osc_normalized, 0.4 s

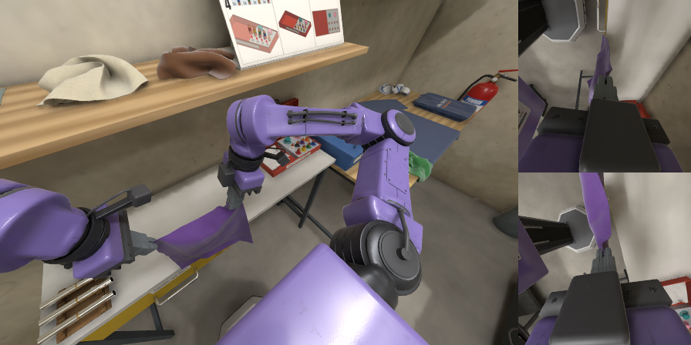R 328 -140 257, 4 30 -95, 99 -13 0, 2. L 351 55 253, 10 -23 -97, 98 -13 14, 2. Base. Head -38 48. Camera 112 -49 616, 53 -41 -74, -62 -79 0

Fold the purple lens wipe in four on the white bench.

[0.001, -0.002, -0.002, -0.001, -0.001, -0.011, 1.00, 0.002, 0.001, 0.001, 0.005, -0.001, -0.007, 1.00, 0.000, 0.000, 0.000, 0.000, 0.000]
